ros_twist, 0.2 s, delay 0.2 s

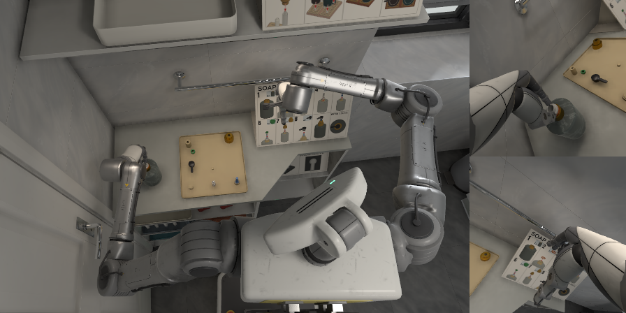R 605 8 361, 0 0 -100, 100 0 0, 104, tips 9 -10 133, 25 112 135, 7 113 135, -11 113 131. L 475 535 147, 3 -1 -100, -98 18 -4, 7, tips 16 -33 134, 17 -64 135, 7 -49 68, -11 -46 60. Camera -58 169 1388, 41 0 -91, 0 -100 0

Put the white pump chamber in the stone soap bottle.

right_twist: {linear: {x: 0.000, y: 0.000, z: 0.000}, angular: {x: 0.00, y: 0.00, z: 0.00}}
right_gripper: {position: 0.104}
right_thumb: {thumb_x: 0.000, thumb_y: 0.000, thumb_z: 0.000}
right_index: {index_x: 0.000, index_y: 0.000, index_z: 0.000}
right_middle: {middle_x: 0.000, middle_y: 0.000, middle_z: 0.000}
right_ring: {ring_x: 0.000, ring_y: 0.000, ring_z: 0.000}
left_twist: {linear: {x: 0.000, y: 0.000, z: -0.002}, angular: {x: 0.00, y: 0.00, z: 0.00}}
left_gripper: {position: 0.000}
left_thumb: {thumb_x: 0.000, thumb_y: 0.006, thumb_z: -0.002}
left_index: {index_x: 0.001, index_y: -0.007, index_z: 0.003}
left_middle: {middle_x: 0.000, middle_y: 0.000, middle_z: 0.000}
left_ring: {ring_x: 0.000, ring_y: 0.000, ring_z: 0.000}
